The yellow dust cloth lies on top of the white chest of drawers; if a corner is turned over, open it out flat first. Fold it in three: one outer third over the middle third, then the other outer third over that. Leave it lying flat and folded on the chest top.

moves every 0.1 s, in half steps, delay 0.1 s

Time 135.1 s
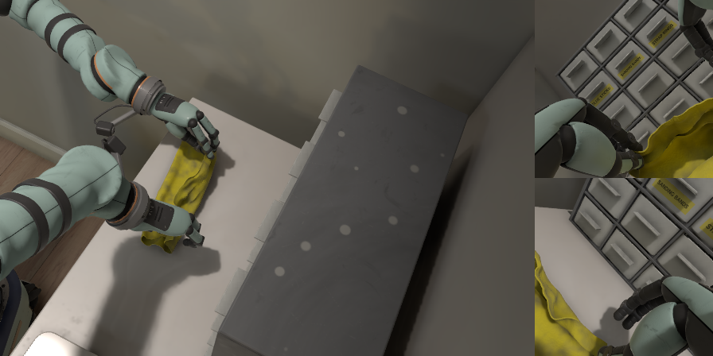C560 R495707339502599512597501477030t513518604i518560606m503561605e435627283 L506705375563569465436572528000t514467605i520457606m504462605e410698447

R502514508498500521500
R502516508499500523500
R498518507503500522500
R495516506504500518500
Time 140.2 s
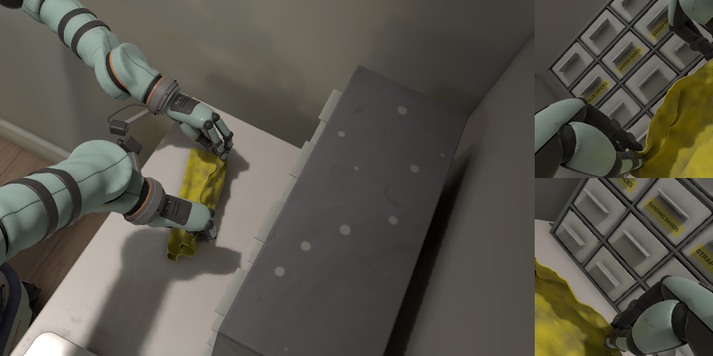C560 R504703338524597504595477478000t513533605i518540605m505541606e433626290 L510704375560573467433569529000t514467605i520457606m504462605e415692447

R493494498499500496500
hold
hold
hold
hold
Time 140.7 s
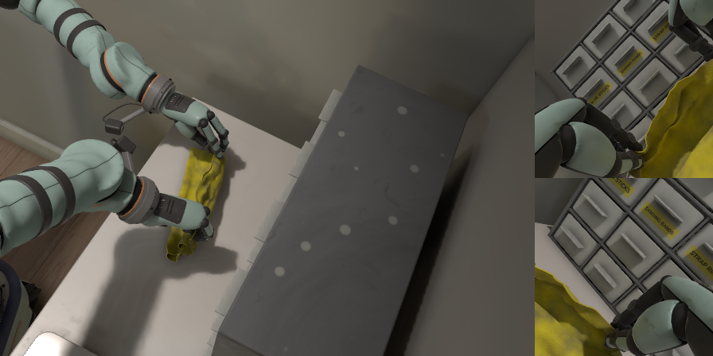C560 R503703338525597503594476478000t513533605i518540605m505541606e433626290 L510704375561572466434570529000t514467605i520457606m504462605e414693447

R505500496499500498500 L503498497
R515506493499500496500 L509500495
R520512491499500496500 L513502496
R522514491500500494500 L515504495
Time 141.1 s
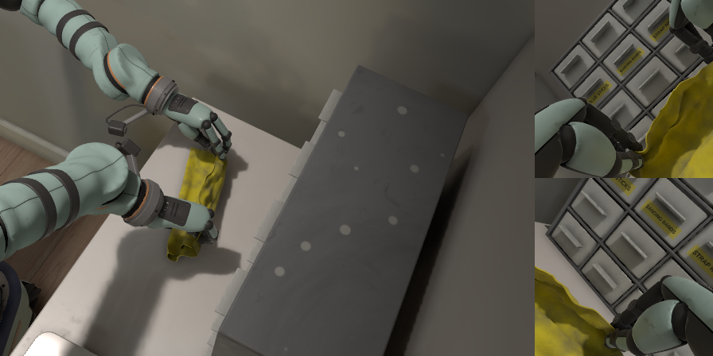C560 R506705337527596502594474478000t513533605i518540605m505541606e434628290 L512704375561572466434570529000t514467605i520457606m504462605e416694446

R520518491500500494500 L515504495
R517520493498500494500 L513504496
R513516496498500494500 L510504497
R509510495 L507502496
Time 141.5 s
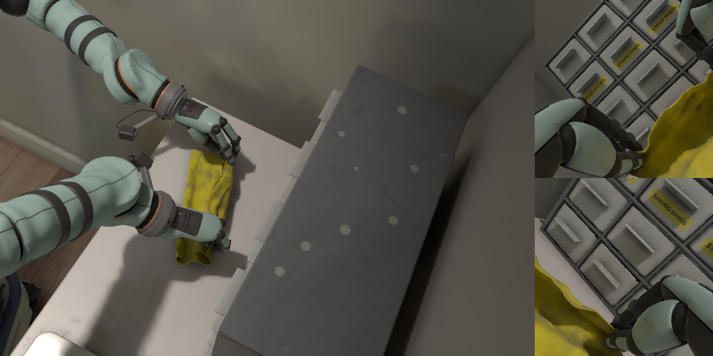C560 R511709336531595501593470478000t513533605i518540605m505541606e435634292 L515706374561572466434570529000t514467605i520457606m504462605e418694444

R503506495
hold
R497496499
hold
R496496499499500498500 L496496499
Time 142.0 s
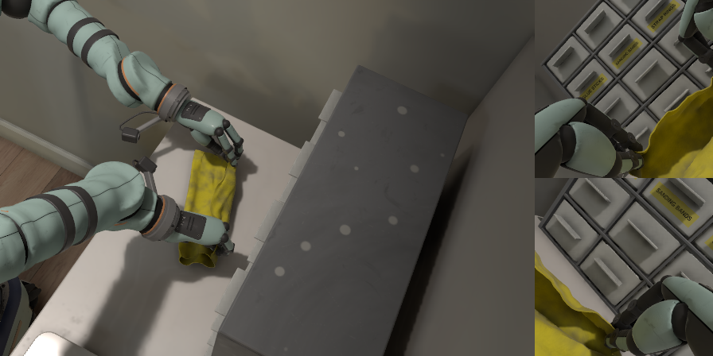C560 R512710336532595501593470478000t513533605i518540605m505541606e436635292 L516706374561572466434570529000t514467605i520457606m504462605e418695444

R490494501499500496500 L485496500499500498500
R484490501500500494500 L475496501498500494500
R476488503500500492500 L468498504496500493500
R472488505499500490500 L464500505496500493500
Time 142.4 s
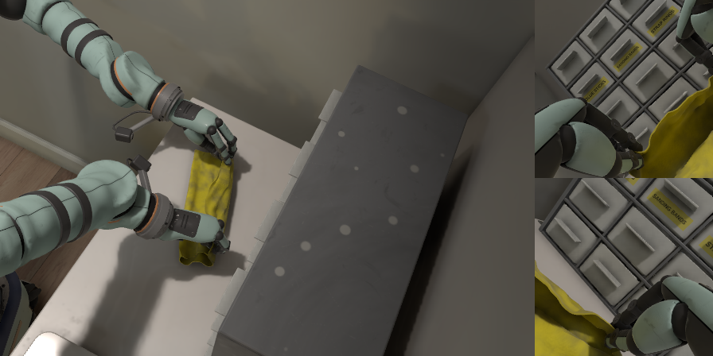C560 R508709337537593501591464478000t513533605i518540605m505541606e435632293 L511707375564569465437573527000t514467605i520457606m504462605e413698445

R472490505496500489500 L463508503497500490500
R470496505497500490500 L465514503497500490500
R470500505498500492500 L470518503498500492500
R470504505498500494500e499504509 L472522505498500492500
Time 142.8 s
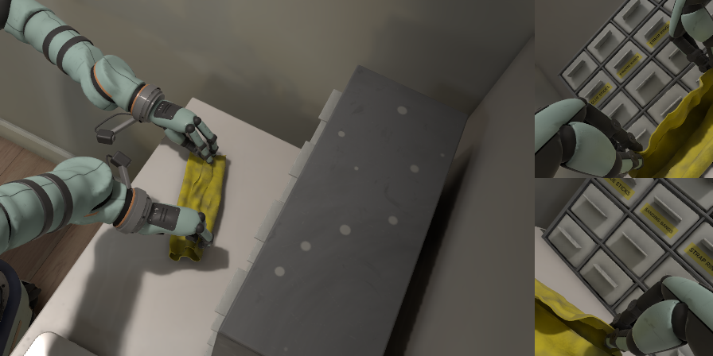C560 R503709338543590499588458479000t513533605i518540605m505541606e433629296 L504710376567564464441577526000t514467605i520457606m504462605e404706444

R474506504499500496500e504512501 L478520503496500495500
R482504502e505512496 L484514501499500496500
R489502499 L491506499
R495498497499500498500
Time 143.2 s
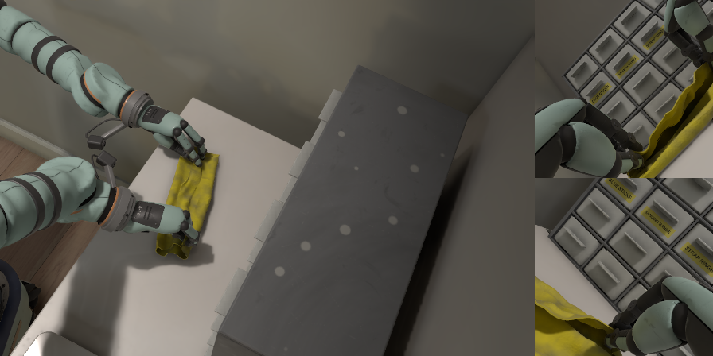C560 R500710339544590499588457479000t513533605i518540605m505541606e433630296 L501713376569562463443579525000t514467605i520457606m504462605e399711442

hold
hold
L497496499
L496492499t500487495i497508497m500500499
L496490499t499497498i498499499m500492500
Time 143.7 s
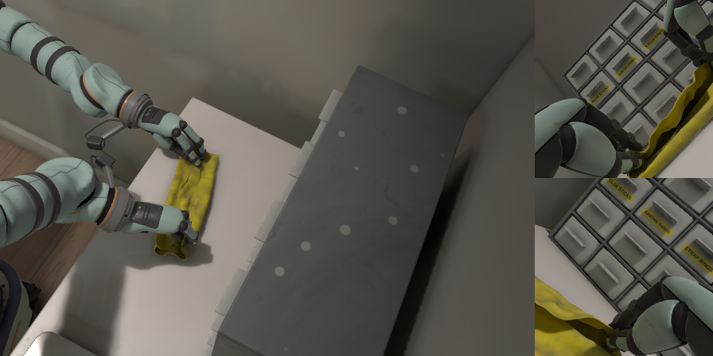C560 R500710339545589498587456480000t513533605i518540605m505541606e433630296 L501713376569562463443579525000t514467605i520457606m504462605e399711443

L496490499t499505499i499490500m500486501
L491492499t500507500i499491500
R499496498501500502500 L485492498t500507500i499492499m500492500
R501496497502498506500 L474488496501500502500i499498499m500497500
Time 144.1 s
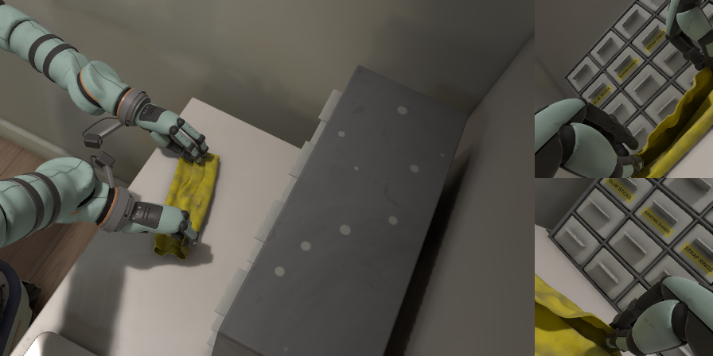C560 R500710339544590498588457479000t513533605i518540605m505541606e433630296 L499712376569562463443579525011t513472604i518448605m504449605e398710443

R503496497502494512500 L462486487502502506500t500501500e493486519
R505496496503490516500 L463486463499506511500i500501500e513480515
R507494496505490515500 L471490440496512514500m500501500
R507494496503490516500 L478490429496516514500
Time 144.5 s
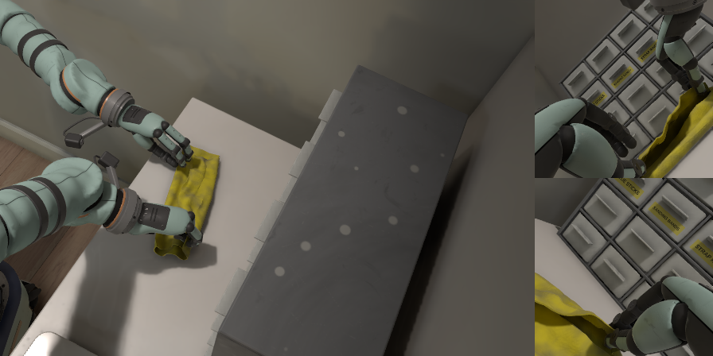C560 R501710338534594503593466484000t513533605i518540605m505541606e434630290 L492710369563566459439574527012t513473604i518448605m504448605e400707446

R505496496504490518500 L482490428496516514500
R505496496503490516500 L492492429496512514500
R505496496502492512500 L501494430498510513500
R501496497502496508500t502520492 L507498441499508509500
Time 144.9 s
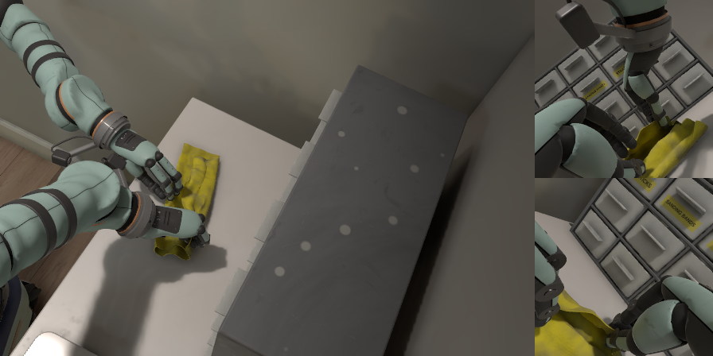C560 R502710338523597506597478490000t513533605i518540605m505541606e435630285 L490710353551571452434568531012t513473604i518449605m504449605e410706441

R499496498 L509498455497504505500
L505496477499502503500
hold
hold
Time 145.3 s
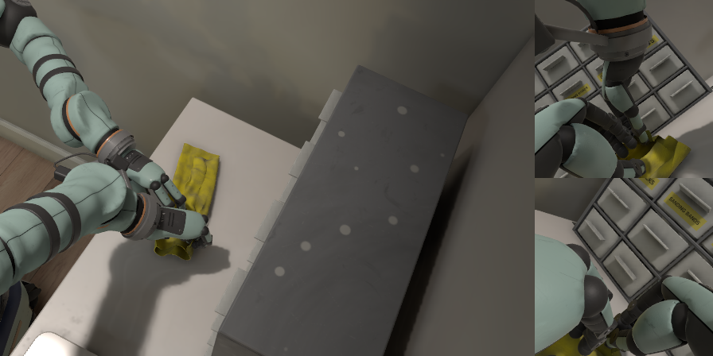C560 R502710338521597507597479491000t513533605i518540605m505541606e436631285 L492710347549572450433567532012t513473604i518449605m504449605e414707437

L497496499
hold
L499504496
L503512495
L503514495
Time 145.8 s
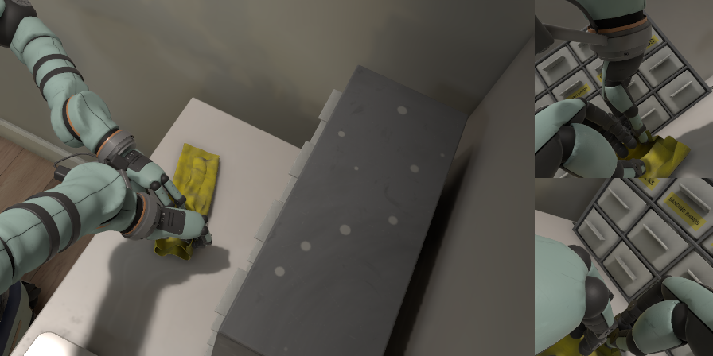C560 R502710338521597507597479491000t513533605i518540605m505541606e436631285 L492711347549572450433567532012t513473604i518449605m504449605e414707436

L501516496
L499514496
L499510496
R505496496 L499506496
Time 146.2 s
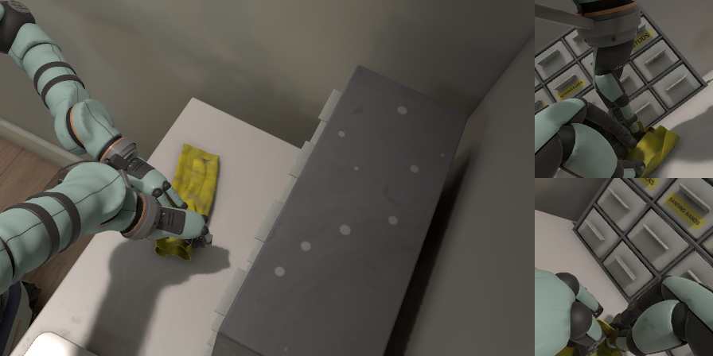C560 R502710338521597507597479491000t513533605i518540605m505541606e436631285 L493715346549572450433567532010t513471604i518449605m504449605e413709435

R515496495
R521498493499500498500 Lt499503501
R525496492 Lt499504501
R525496492 Lt499505501
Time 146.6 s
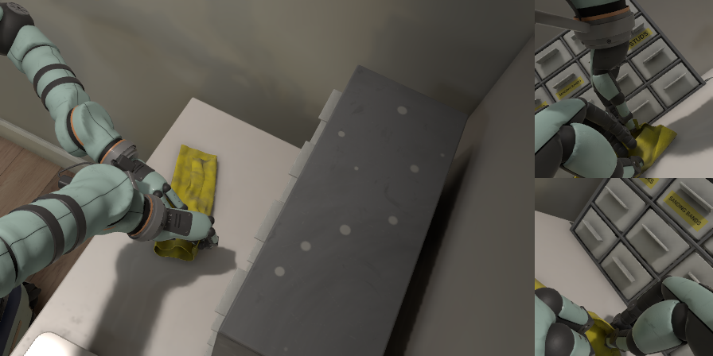C560 R507710337522597507597479491000t513533605i518540605m505541606e436633285 L493715346549572450433567532008t513470604i518449605m504449605e413710434

R523496493501500497500
R519496494 Lt499507501
R513496496 L497498499t499507502
R506496498 Lt498508502
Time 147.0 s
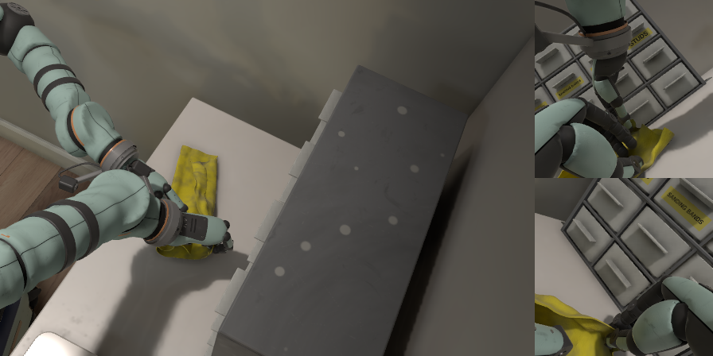C560 R511710336523597507597478490000t513533605i518540605m505541606e437635285 L493715346549572450433567532009t513470603i518449605m504449605e413710434

R499496498499500498500
Lt498509502
hold
Lt498510502
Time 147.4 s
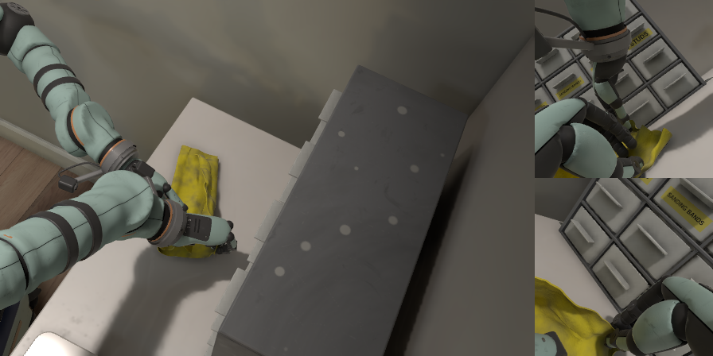C560 R512710336523597507597477491000t513533605i518540605m505541606e437635285 L493715346549572450433567532009t513470604i518449605m504449605e413710434

hold
Lt498511502
hold
Lt498512502
R499494498499500498500
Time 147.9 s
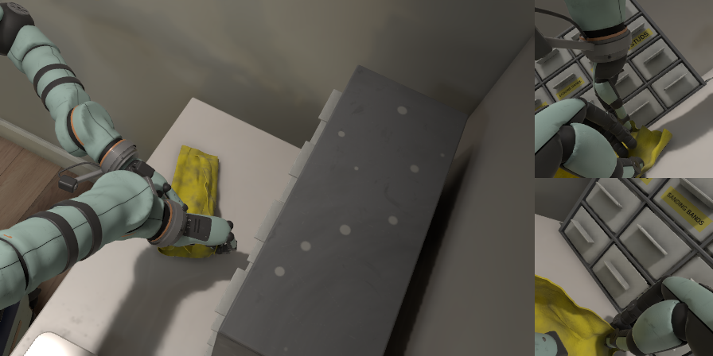C560 R512710336524597507597477491000t513533605i518540605m505541606e437635285 L493715346549572450433567531009t513471604i518449605m504449605e413710434

R501494497500500494500 Lt498512502
R501492496499500490500 Lt498513502
R501490496498500488500
R497488497500500487500
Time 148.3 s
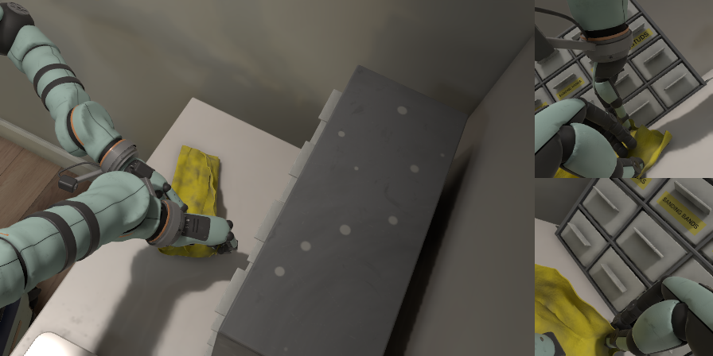C560 R513709336530595506595471491000t513533605i518540605m505540606e437635286 L493715346549572450433567531010t513471604i518449605m504449605e413710434

R491484499500500487500 Lt498514502
R483480499499500490500
R477478501499500490500
R471482503500500492500 Lt498515502
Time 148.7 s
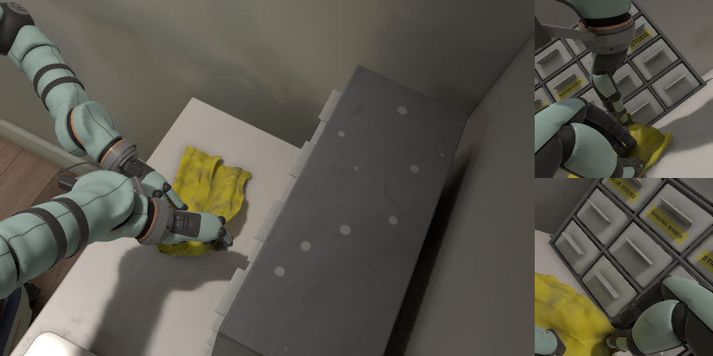C560 R510705336538592506592463491000t513533605i518540605m505540606e435631286 L493715346549572450433567531010t513471604i518449605m504449605e413710434

R468488504498500494500
R472492505499500496500 Lt498515502
R478494503499500496500 Lt498515502
R487496500
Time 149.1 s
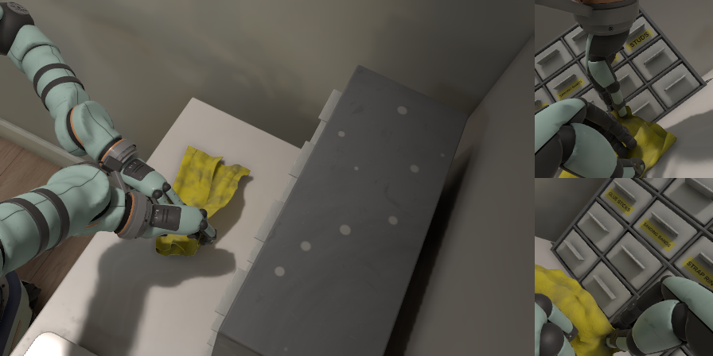C560 R504703337542591505591459491000t513533605i518540605m505540606e434627287 L493715346549572450433567531011t513472604i518449605m504449605e413710435

hold
Lt498516501
hold
hold
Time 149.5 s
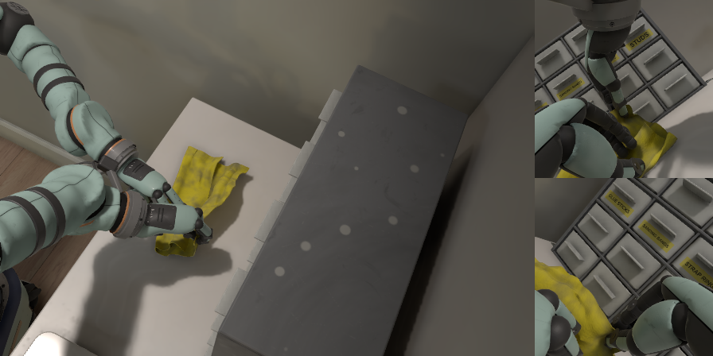C560 R504704337541591505591459491000t513533605i518540605m505540606e434627287 L493715346549572450433567531012t513473604i518449605m504449605e413709435

Lt499508501i500499500
Lt500496499i500503499m500502499
R499496498501500502500 L499502498t500493499i500504499
R504496499502500512500 L499492498t500498500i500501500m500499500
R508498498503500522500 L497480499t500508501i500493501m500493501
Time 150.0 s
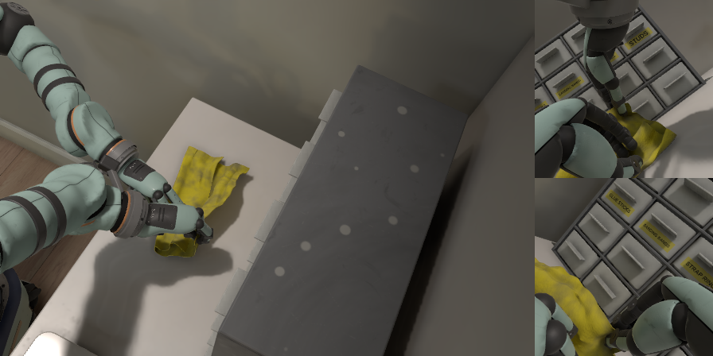C560 R504704337538592505592463491000t513533605i518540605m505540606e434627286 L493715346549572450433567532005t513468603i518451604m504450604e413709435

R507498496503500524500 L497472503t499514501i500488501m500489501
R505496496503500522500 L499470511t500513501i500489500
R501496497502500514500 L501474525502502499500t500508501i500494500
R499496498502498506500 L507480542504504499500m500498500
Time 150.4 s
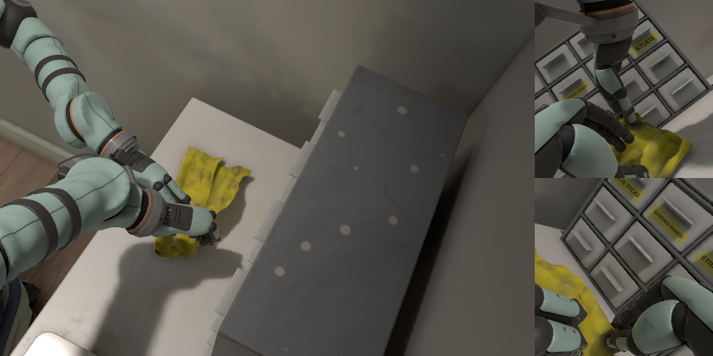C560 R506704337523597507597478490000t513533605i518540605m505540606e435628284 L493710349548572451433567532030t513482604i518439605m504439605e414705438

R496496499500498500500 L515478562507504502500m500499500
R494498500499500496500 L525472578511504507500e515392562
R491496499500502494500 L537464578515504514500
R491496499500500492500 L547462569519500521500
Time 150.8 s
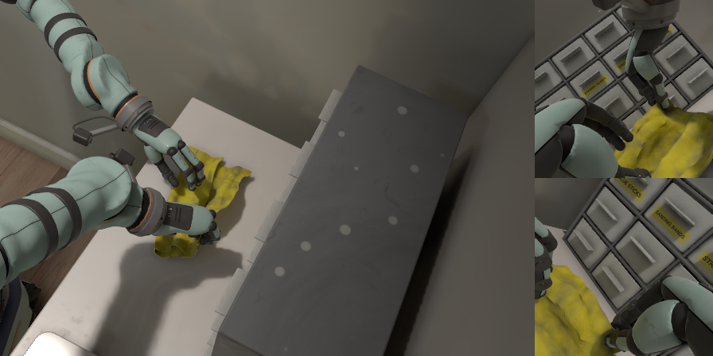C560 R505704337525597507597476491000t513533605i518540605m505540606e435627284 L499705365543578455431560540032t513483605i518439605m504439605e417683451

R493498498500500492500 L549472543520494525500
R493496498500500492500 L545482515519490528500
R491496499500500492500 L541490498519490528500
R492496500500500492500 L538492488519490528500
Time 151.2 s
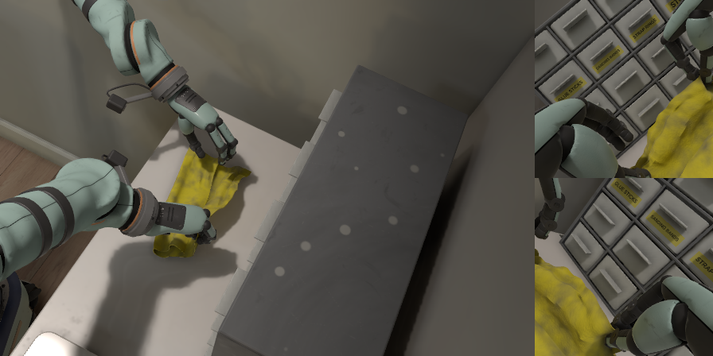C560 R504704337531595506595469491000t513533605i518540605m505540606e434626285 L510701371526592471417536542032t513483605i518439605m504439605e427662448

R492496500500500492500 L536492487519490528500
R491498499 L533494485519490526500
R495498497499500498500 L525494488514492519500
R497496499499500498500 L516496491511494513500
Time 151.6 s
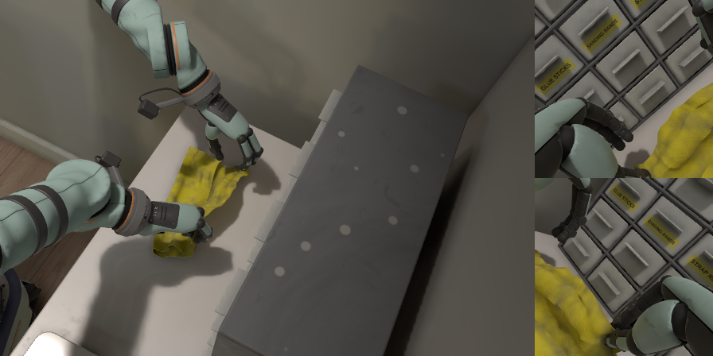C560 R503704337534594506594466491000t513533605i518540605m505540606e434626286 L517701370512598483410518540032t513483605i518439605m504439605e437658438

L507496496
hold
L497496499500500500500
hold
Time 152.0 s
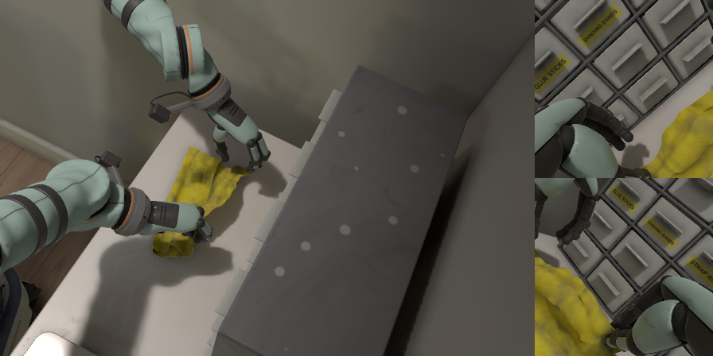C560 R503703338535594505594466491000t513533605i518540605m505540606e434626286 L518701369508599485409514539032t513483605i518439605m504439605e438657436

R497498497
hold
hold
hold
L504510492507498510500t500496500i500502500m500503500
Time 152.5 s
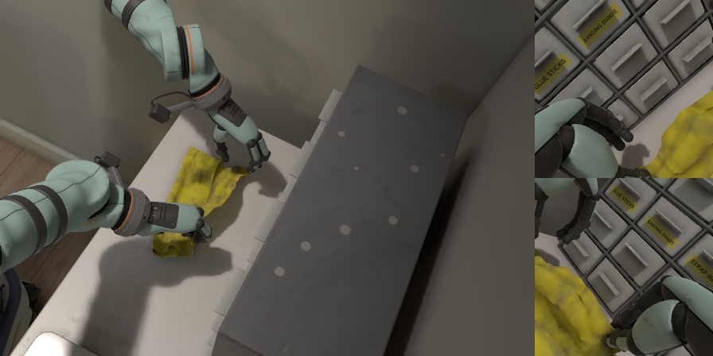C560 R503704337535594506594466491000t513533605i518540605m505540606e434626286 L518701369508599485409514539032t513483605i518439605m504439605e438657436

L510524486514496523500t500494500i500504500m500505500
L509534482518494530500t500494500m500505500
L503540484518492530500t500494500i500504501m500505500
L500530492515494529500t500495500i500504501m500505500
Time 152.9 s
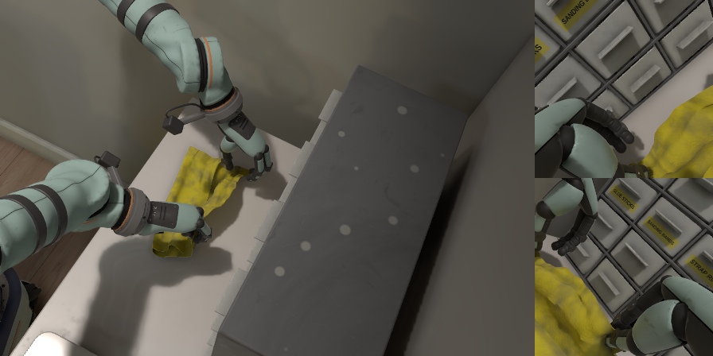C560 R503704337535594506594466491000t513533605i518540605m505540606e434626286 L519708367491599495407493537022t513478605i518442605m504443605e445658424

L495518497513498527500t500495500i500505500m500505500
L493506498507500517500t500495500i500507500m500505500
L489500499t500495500i500507500m500505500
L490496501499500498500t500495500i500506500m500505500
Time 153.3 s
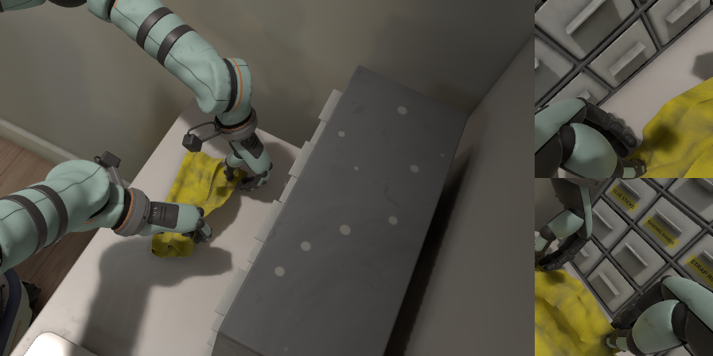C560 R503704337535594506594466491000t513533605i518540605m505540606e434626286 L518712367475597502409476534010t513472605i518449606m504449606e448658418

L492496500499500496500t500495500i500507500m500506500
L494496500499500496500t499494499i500507499m500506499
L494496500499500496500t499494500i500508499m500506500
L494494500498500494500t500495500i500507498m500505500
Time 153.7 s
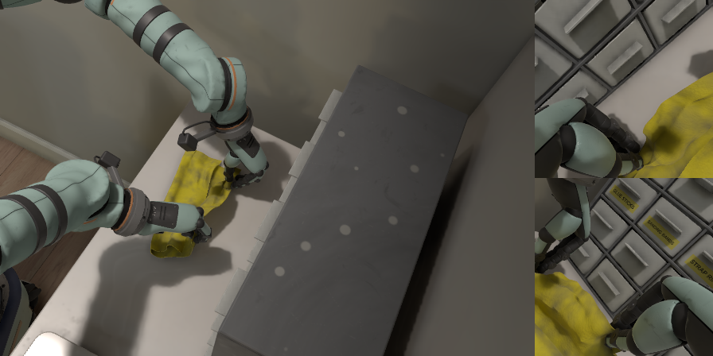C560 R503704337535594506594466491000t513533605i518540605m505540606e434626286 L517712367477597501409478534000t513466605i518456606m504456605e447658420

L496494499498500494500t500494499m500505500
L494490502494502489500t501493498m500502499e494496514
L494484506492504482500t502486496i498508497m500504498
R496496499501500497500 L490480507488504475500t502480493i498512495m500505497
